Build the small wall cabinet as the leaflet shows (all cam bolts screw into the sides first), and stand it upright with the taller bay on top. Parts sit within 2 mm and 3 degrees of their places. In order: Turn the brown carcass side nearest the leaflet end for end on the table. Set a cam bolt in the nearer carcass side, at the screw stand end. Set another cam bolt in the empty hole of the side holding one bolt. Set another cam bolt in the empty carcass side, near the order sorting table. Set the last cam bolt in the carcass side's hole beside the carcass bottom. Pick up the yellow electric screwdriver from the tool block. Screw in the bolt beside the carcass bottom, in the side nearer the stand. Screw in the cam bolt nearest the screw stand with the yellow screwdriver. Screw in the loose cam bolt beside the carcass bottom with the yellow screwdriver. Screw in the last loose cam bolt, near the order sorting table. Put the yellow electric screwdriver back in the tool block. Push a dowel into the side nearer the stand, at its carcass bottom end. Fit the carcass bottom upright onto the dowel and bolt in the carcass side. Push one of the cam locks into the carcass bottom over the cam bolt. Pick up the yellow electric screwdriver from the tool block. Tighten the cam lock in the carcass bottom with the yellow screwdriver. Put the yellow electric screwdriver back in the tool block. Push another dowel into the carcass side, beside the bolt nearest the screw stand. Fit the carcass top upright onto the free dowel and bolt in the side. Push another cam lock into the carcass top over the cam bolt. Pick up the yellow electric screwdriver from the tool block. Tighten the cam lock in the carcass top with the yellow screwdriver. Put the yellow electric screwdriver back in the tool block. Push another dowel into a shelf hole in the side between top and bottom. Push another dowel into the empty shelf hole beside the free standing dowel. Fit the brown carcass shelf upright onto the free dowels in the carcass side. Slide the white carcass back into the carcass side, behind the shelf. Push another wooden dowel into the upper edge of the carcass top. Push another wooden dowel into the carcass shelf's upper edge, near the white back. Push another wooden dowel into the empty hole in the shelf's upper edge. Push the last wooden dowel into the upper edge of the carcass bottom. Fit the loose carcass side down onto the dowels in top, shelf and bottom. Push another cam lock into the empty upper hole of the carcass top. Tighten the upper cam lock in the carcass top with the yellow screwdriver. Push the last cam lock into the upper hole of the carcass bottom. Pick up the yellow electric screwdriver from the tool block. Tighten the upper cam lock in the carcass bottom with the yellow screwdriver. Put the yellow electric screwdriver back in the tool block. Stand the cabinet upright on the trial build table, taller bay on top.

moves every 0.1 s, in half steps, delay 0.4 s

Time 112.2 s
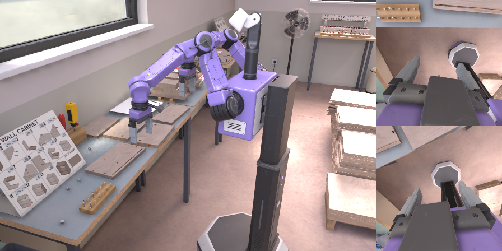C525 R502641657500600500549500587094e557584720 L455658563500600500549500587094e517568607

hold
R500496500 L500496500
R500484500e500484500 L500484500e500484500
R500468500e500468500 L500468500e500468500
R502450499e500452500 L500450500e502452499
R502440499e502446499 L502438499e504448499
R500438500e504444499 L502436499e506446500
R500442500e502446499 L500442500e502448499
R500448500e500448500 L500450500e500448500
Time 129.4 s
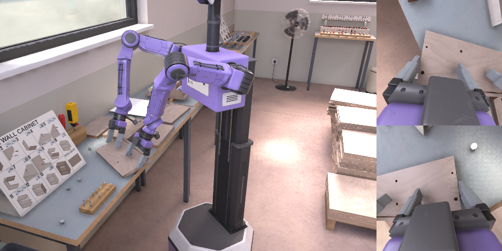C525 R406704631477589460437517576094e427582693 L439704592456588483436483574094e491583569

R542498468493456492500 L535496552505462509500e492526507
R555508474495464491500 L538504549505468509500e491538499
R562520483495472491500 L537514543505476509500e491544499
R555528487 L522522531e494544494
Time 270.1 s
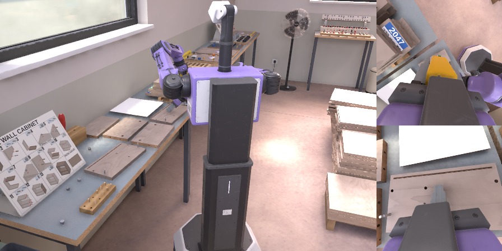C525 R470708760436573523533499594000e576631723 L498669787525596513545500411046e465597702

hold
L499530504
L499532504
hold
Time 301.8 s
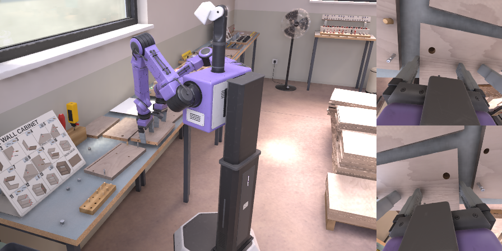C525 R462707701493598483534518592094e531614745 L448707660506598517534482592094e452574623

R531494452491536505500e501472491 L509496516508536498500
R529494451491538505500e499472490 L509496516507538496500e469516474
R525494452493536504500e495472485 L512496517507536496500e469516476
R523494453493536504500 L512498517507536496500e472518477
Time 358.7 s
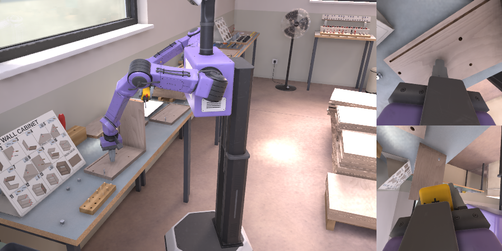C525 R445659683491560420596527510047e516587761 L411709601492598516590500544000e457589561

R512624490498526488500
R506606494500516492500
R505590496
R502566499
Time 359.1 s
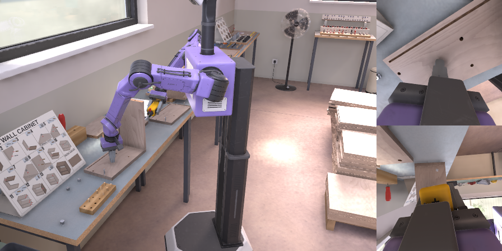C525 R454681678473556422596506471047e514593762 L411710601491598515590501544000e456590561

R500536500
R499514498
hold
hold
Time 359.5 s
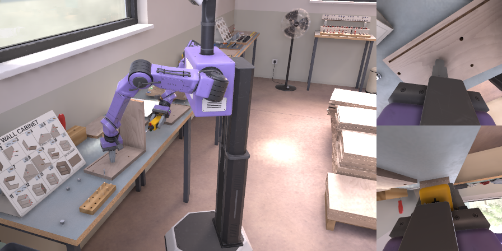C525 R456702676466557425591500458047e509610763 L411710601492598515590501544000e456590561

hold
hold
R488500487
R480500475
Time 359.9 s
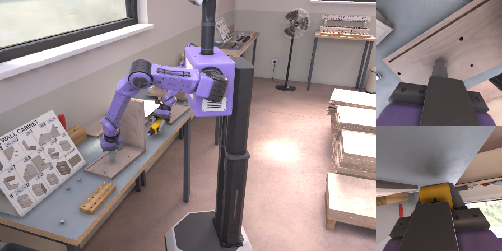C525 R456705677466558426591500459047e508611763 L411710601491598515590501544000e456590561

R476500470
R477500474
R483502480
R486502483
hold
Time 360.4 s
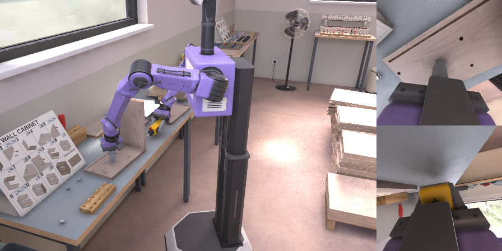C525 R455705675466557426591500459047e507613763 L411710601491598515590501544000e456590561

R493500492501502497500
hold
hold
hold
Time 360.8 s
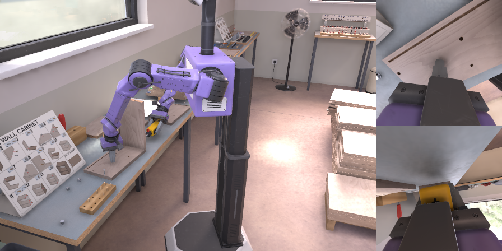C525 R453705671466557425591500459047e503615762 L411710601492599515590501544000e456590561

hold
hold
hold
hold
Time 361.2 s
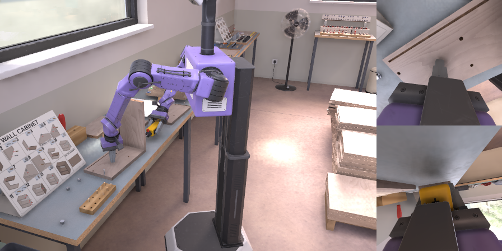C525 R453705671466558426591500458046e503615762 L411710601491599515590501544000e456590562

hold
hold
R492500494
R491500492
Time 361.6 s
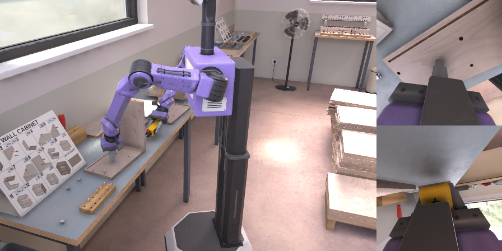C525 R453705671466558426591500458046e503615762 L412710601491599515590501544000e456590562

R491500490
R490500488
R490500488
hold
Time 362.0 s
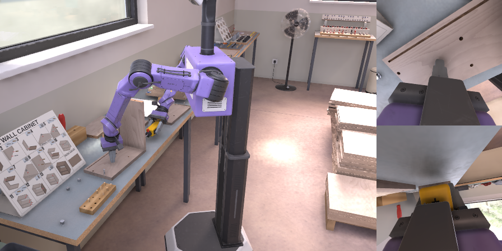C525 R453705671466557426591500458046e503615762 L412710601491599515590501544000e456590562

hold
L498524501
hold
hold
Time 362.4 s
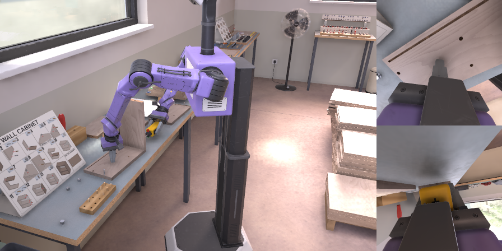C525 R453705671466557425591500459046e503616762 L412710601491599514590502544000e456590562

R490498488
hold
hold
hold
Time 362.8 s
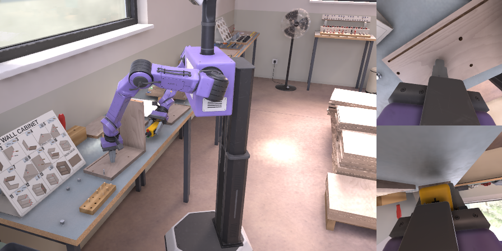C525 R453705670466557426591501459046e503616762 L412710601491599515590501544000e456590562

R499498504
R507496521
R513496536
R516498543
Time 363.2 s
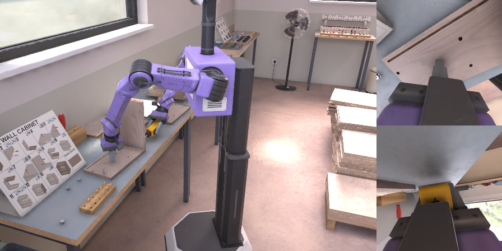C525 R452705670466557426591501459046e503616762 L411710601491599514590501544000e456590562

R513500536501500497500
hold
hold
R496500499500500500500
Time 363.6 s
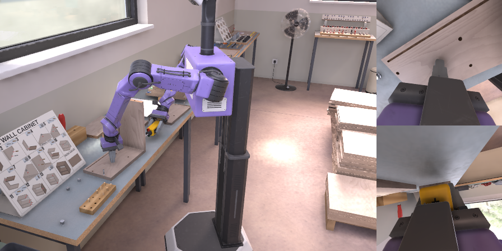C525 R454705673466558426591500458046e504613763 L411710601492598515590501544000e456590561

hold
hold
hold
hold
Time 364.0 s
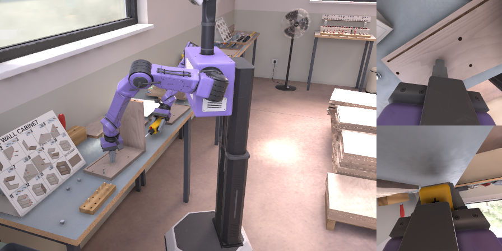C525 R456704677466559426591499458046e507610763 L412710601492599515590501544000e456590561

R494502500
R491504499
R489506499
hold
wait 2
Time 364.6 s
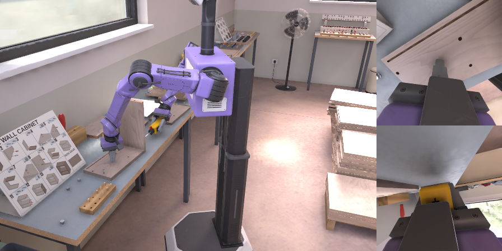C525 R456704678466558426591499458046e507610763 L412710601492599515590501544000e456590561

R469486514495496512500 L498502501
R439470534491490526500 L498480501
R415450563490480541500 L499458496501500502500e510464484
R413436582490470549500 L503438491
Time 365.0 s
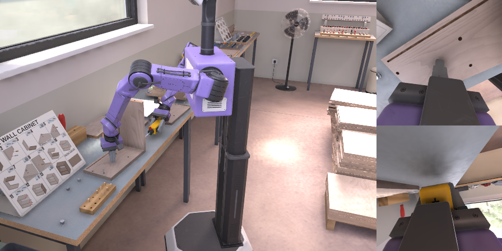C525 R455705678466558426591499458046e506610763 L412710601492599515590501544000e456590561

R420430592497456549500 L512424473
R426428591503442543500 L520414456
R429432568514432531500 L524400436
R428432544523428520500 L528390422
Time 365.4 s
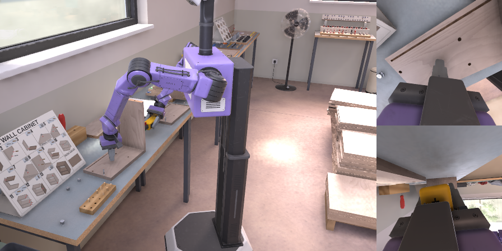C525 R443698686464547420593516467046e509610763 L411704601491598515590501544000e458585560

R423426510535430512500 L532380414
R417416489545436511500 L537376411
R413404471554448512500 L539374410
R409396464558458517500 L538376408
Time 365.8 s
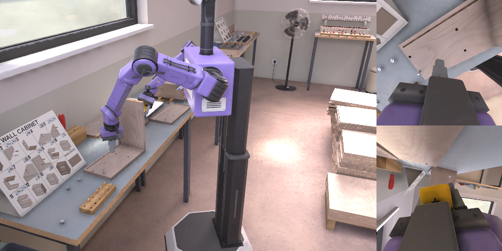C525 R432688699482544412594535499046e505609763 L414690593491598515590502544000e463575553

R410390459559466521500 L536376409
R407388458561472527500 L536376409e612468429
R402390455563478533500 L535374411e612478437
R395398453565482538500 L535376411e609486447
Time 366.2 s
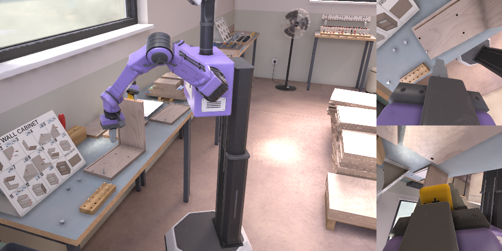C525 R416671697511570429582535546046e486605760 L421666576490598515590502544000e482557535

R382416451566484542500 L536380413e600490458
R369436451565484547500 L534390420e588494468
R356468449561484546500 L527408433e569498478
R350496449556484545500 L520432450
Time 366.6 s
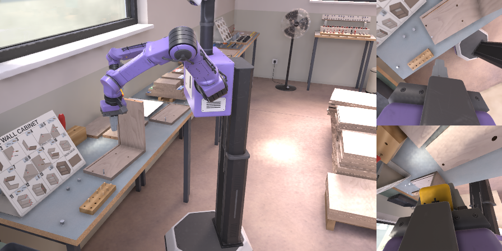C525 R401655691507590457569527567046e474600755 L426647563490598516590502544000e497553526

R350524444549482543500 L511458469
R359540438544480541500e423512375
R374548426537476537500e434530378
R394548418529474533500
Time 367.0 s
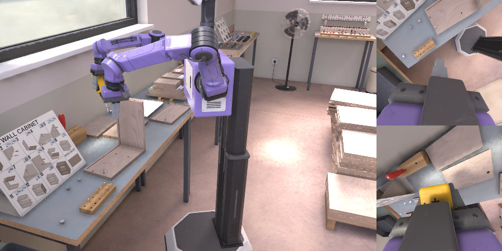C525 R378645683484599494556514581046e456589739 L432628549490598516590502544000e514552520

R423540422521474527500
R449528432515478520500
R475516455509486514500
R491506478
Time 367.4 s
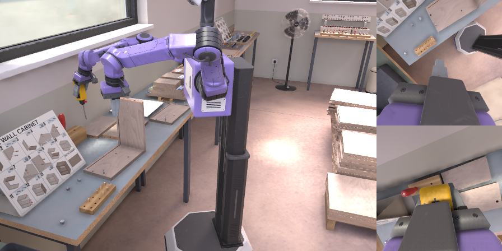C525 R354652672462591515544503590046e442589717 L433625547491598515590501544000e517552519

hold
hold
hold
hold
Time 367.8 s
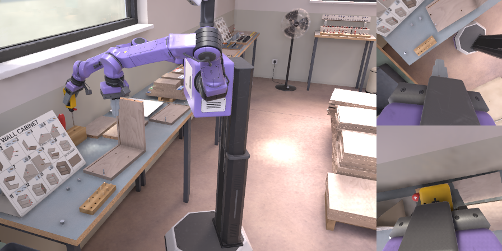C525 R345657662450585518534499594046e437594703 L433625547491598515590501544000e517552519

hold
hold
R506496500
hold
hold
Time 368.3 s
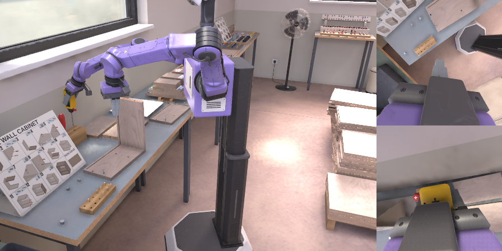C525 R345657661450584518533500594046e437594703 L433625547491598515590501544000e517552519

hold
hold
R502510499
R502520499
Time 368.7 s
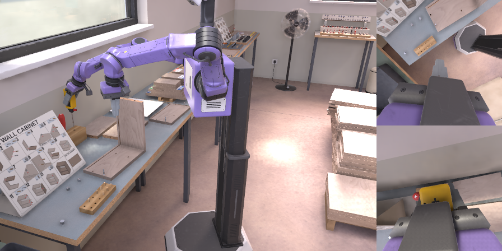C525 R346657661449584518533500594046e437594703 L433625547491598515590501544000e517552519

R502526499
R502520499
R502514499
R502510499
R502508499
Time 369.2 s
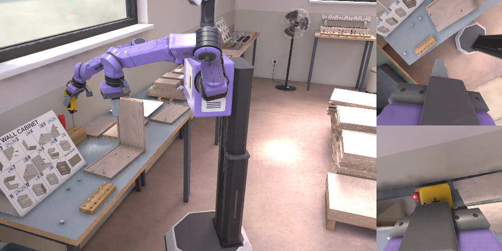C525 R346659661450584518533500594046e437594703 L433625547491598515590501544000e517552519

R502508499
hold
hold
hold
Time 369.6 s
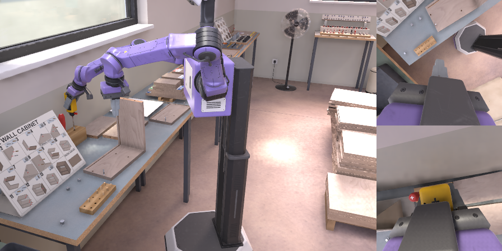C525 R346663661450584518533500594046e437596703 L433625547491598515590501544000e517552519

hold
R503516501e499518504
R503534501e498524501
R503550501
R502550499497498499500
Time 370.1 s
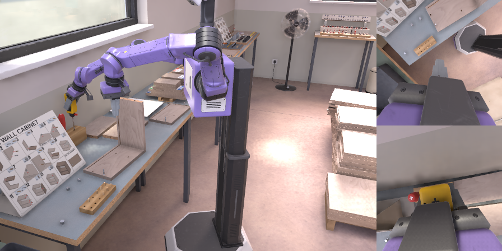C525 R346664661450584518533500594046e437596703 L433625547491598515590501544000e517552519

R502544499
R504536499
R504528499
R504524499499500498516
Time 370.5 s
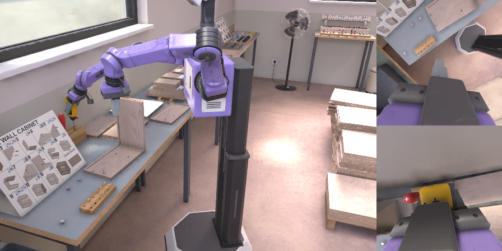C525 R346670661449584518533500594046e437599703 L433625547491598515590501544000e517552519

hold
R504506499
hold
R501502502500500500500
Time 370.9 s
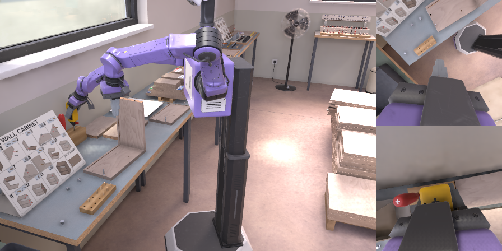C525 R346676661449584517532501595046e436602702 L433625547491598515590501544000e517552519

hold
hold
hold
R517472493500500500505 L488532489499490498519
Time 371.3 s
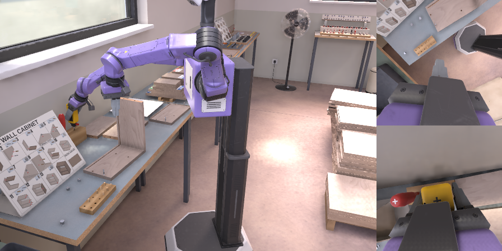C525 R346678661450585517532500595062e436603701 L433625547491598515590501544000e517552519

R534442487e508464531 L474566479497480497500
R549418482 L459606465496468493500
R555410483 L451626459494462494500
R562404485499500496500 L448640454494458494500
R573398492498500492500e525438545 L445644452494456494500e398542515
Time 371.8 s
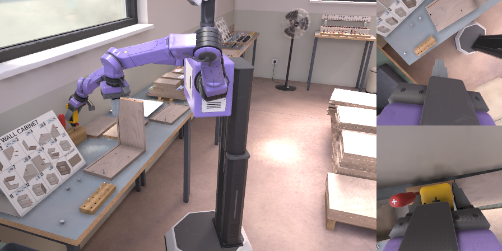C525 R347677661450585517532500595068e436603701 L432626546491598515589501545006e517552519

R592398511495502485500e534440561 L446644450494456494500e395556514
R610402530492500475500e543446577 L446644450494456494500e395568519
R623412551490500468500e555454589 L445644452492456494500e396578522
R630422566487500460500e563464593 L446644454492456494500
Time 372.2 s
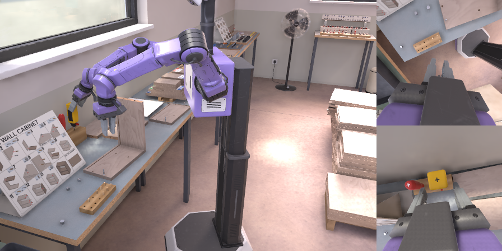C525 R356662658449585517532501595067e439592708 L425646540493599511578499562019e503555521

R630428574487500458500e569474592 L448640456492456494500
R630430574486500456500e571484585 L451630457494458495500
R627434569487500458500e570490576 L459608465494466495500
R621436565487500460500e567496565 L468582472495474497500
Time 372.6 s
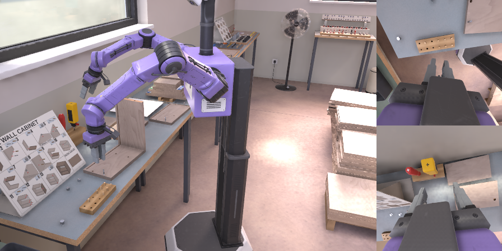C525 R376643664462592512532501595067e449581726 L414674530497600505557498582019e480570525

R601446554491500465500e555496550 L483548485
R578458542493500473500e542498535 L492522494
R546476525496500482500e522500518
R523490512
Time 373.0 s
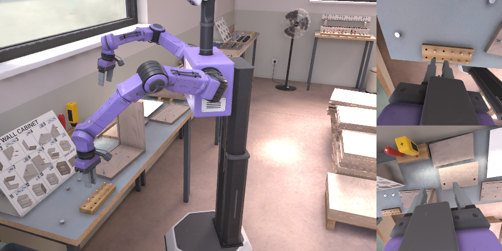C525 R395633675482598505533501595067e458579737 L407694524500600501538499593019e470584528

hold
hold
hold
hold
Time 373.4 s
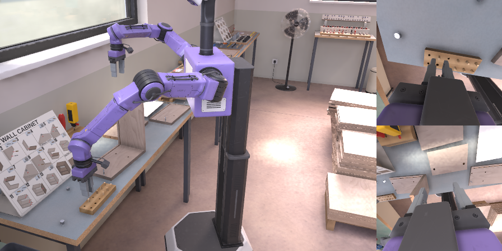C525 R410625683498600500533501594067e467579745 L405700522500600500532500595019e468590530

hold
hold
R501500502
hold
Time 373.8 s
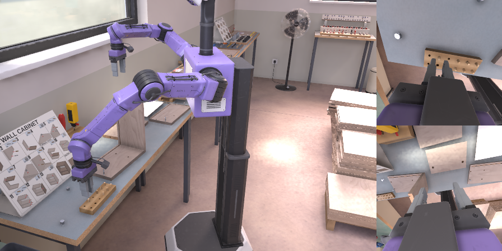C525 R411625683500600500533500595067e467579745 L404700522500600500532500595019e468590530

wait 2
L502514499
L501528497
L501536497500498500500
L500534500
L500530500
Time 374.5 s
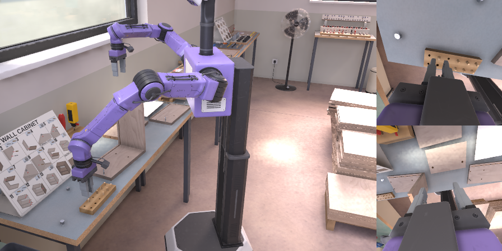C525 R411625684500600500533500595067e467579745 L404700522500600500532500595019e468590530

L503528501
L500518500
hold
hold
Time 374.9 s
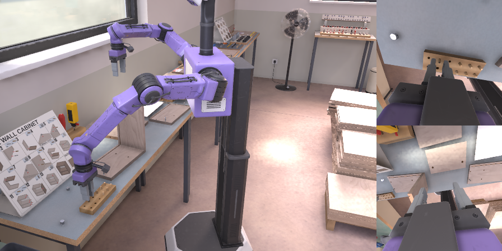C525 R411625684500600500533500595067e467579745 L404705522500600500531500595019e466594531

L500500500501500502481
R500500500
hold
hold
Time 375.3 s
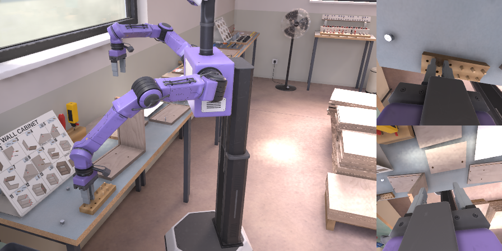C525 R411625684500600500533500595067e467579745 L405709522500600500531500595019e466597531

hold
hold
L500464500499502498500
L500426500
